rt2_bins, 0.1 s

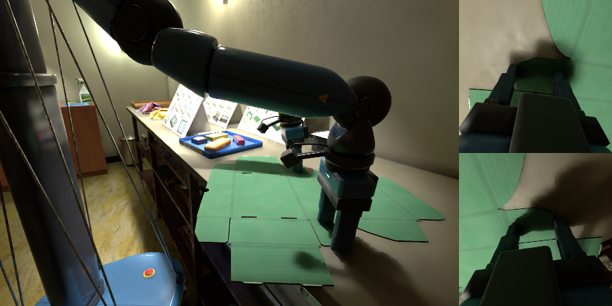R 631 -257 15, 0 6 -100, -2 -100 -6, 60. L 641 60 16, 18 -6 -98, -2 -100 6, 61. Base. Camera 457 -604 272, -3 95 -32, 100 3 0

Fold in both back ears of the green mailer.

0 128 129 129 128 128 128 92 128 127 129 128 128 128 92 128 128 128
